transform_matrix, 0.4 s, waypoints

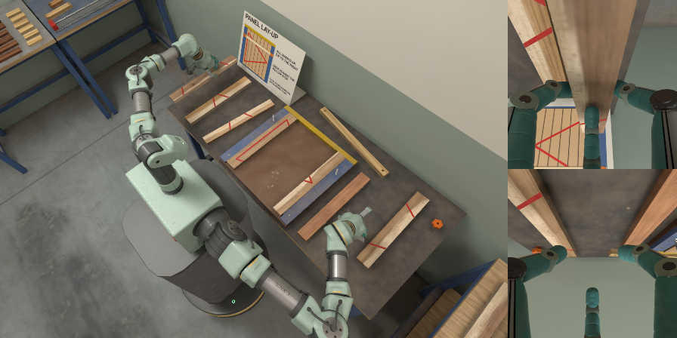R 481 -418 989, 68 0 -73, 37 86 34, 67, tips 0 -42 146, 36 21 147, -35 21 146. L 563 600 973, 39 0 -92, -45 87 -19, 36, tips 0 32 146, 26 -17 146, -12 -8 141. Base. Camera -12 -516 2163, 26 40 -88, 75 -66 -8
right matrix: -0.632 0.367 0.683 0.481 0.503 0.864 0.001 -0.418 -0.590 0.344 -0.731 0.989; gripper: 0.067; thumb: 0.000 -0.042 0.146; index: 0.036 0.021 0.147; middle: -0.035 0.021 0.146
left matrix: -0.804 -0.452 0.386 0.563 -0.492 0.871 -0.004 0.600 -0.335 -0.193 -0.922 0.973; gripper: 0.036; thumb: 0.000 0.032 0.146; index: 0.026 -0.017 0.146; middle: -0.012 -0.008 0.141
base: 0.000 0.000 0.000

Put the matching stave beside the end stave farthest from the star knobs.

right matrix: -0.636 0.360 0.683 0.481 0.498 0.867 0.007 -0.418 -0.589 0.345 -0.731 0.989; middle: -0.035 0.020 0.146
left matrix: -0.892 -0.249 0.376 0.562 -0.303 0.949 -0.090 0.522 -0.334 -0.194 -0.922 0.973; gripper: 0.021; thumb: 0.001 0.010 0.137; index: 0.007 0.009 0.133; middle: -0.016 -0.008 0.143
